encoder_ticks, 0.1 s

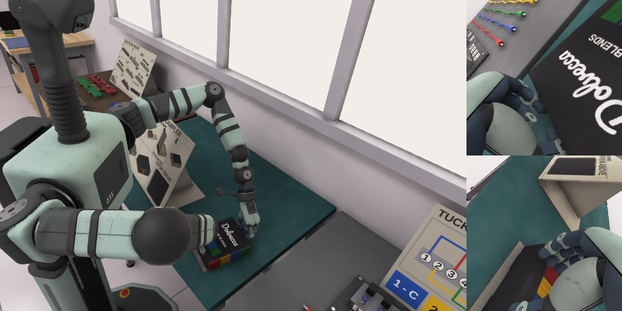R joints 112 11 43 115 5 -11 -114, 339 44 919, 14 9 -99, -54 84 0, 57, tips 13 4 105, 18 74 105, 3 74 105, -11 75 102. L joints 104 43 40 104 11 -6 -80, 471 138 880, -13 -11 -98, -61 79 0, 9, tips 15 -24 90, 15 -55 92, 5 -37 62, -8 -34 56. Torso joints 790. Base. Camera 486 -536 1689, -8 81 -59, 99 14 6
3321,2169,2537,3352,2108,1920,749,57,13,4,105,18,74,105,3,74,105,-11,75,102,3229,2534,2508,3227,2169,1981,1141,9,15,-24,90,15,-55,92,5,-37,62,-8,-34,56,790,0,0,2048

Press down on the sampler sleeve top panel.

3307,2158,2534,3326,2105,1913,746,58,13,4,105,18,75,105,3,75,105,-11,75,102,3229,2534,2508,3228,2169,1982,1141,9,15,-24,90,15,-55,92,5,-37,63,-9,-34,56,790,0,0,2048
